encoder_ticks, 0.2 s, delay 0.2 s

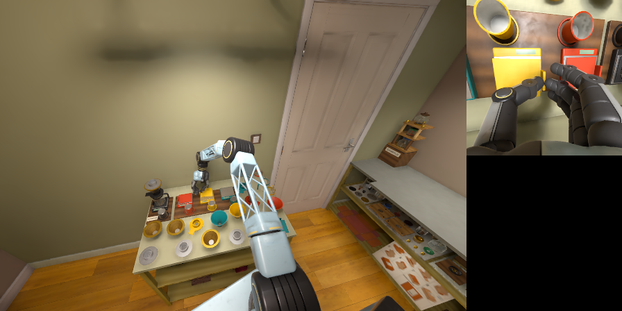R joints 17 69 26 65 -12 58 -71, 868 12 93, -14 26 -96, 31 93 20, 0, tips 0 -13 174, 30 20 178, 0 10 175, -30 19 178. Torso joints 632. Base. Camera 19 162 1000, 73 -38 -58, -46 -89 0
2244,2836,2344,2788,1911,2713,1244,0,0,-13,174,30,20,178,0,10,175,-30,19,178,632,0,0,2048

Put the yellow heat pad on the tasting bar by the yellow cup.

2243,2842,2343,2788,1910,2705,1244,0,0,3,166,30,20,178,0,-7,166,-30,20,178,632,0,0,2048
